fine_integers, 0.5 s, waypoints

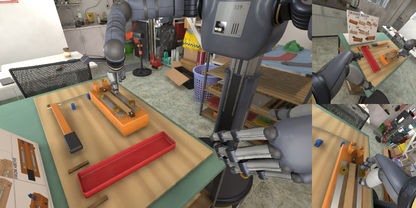R 495 -272 99, 0 0 -100, -35 -94 0, 29, tips 15 25 124, 24 69 125, 7 69 125, -10 41 66, -21 40 59. L 517 298 256, -36 -74 -57, -93 31 18, 96, tips 15 12 123, 21 -106 124, 4 -106 125, -13 -107 122, -28 -104 102. Base. Camera 766 371 441, -51 -67 -54, -78 63 -3
49519,-27197,9879,30895,-5657,38,2885,1519,2492,12443,2382,6858,12514,665,6895,12527,-979,4064,6636,-2107,3952,5909,51723,29778,25559,13844,-17353,5074,9600,1505,1199,12308,2108,-10565,12424,401,-10618,12530,-1254,-10691,12154,-2814,-10436,10222,0,0,0

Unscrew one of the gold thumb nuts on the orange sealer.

49526,-27186,9866,30927,-5608,-45,1892,1519,2992,12443,2382,6459,12514,665,6395,12527,-981,4065,6651,-2161,3951,5839,51713,29752,25581,13846,-17357,5073,9600,1502,1196,12309,2112,-10563,12425,401,-10617,12531,-1257,-10692,12154,-2817,-10435,10223,6,0,5
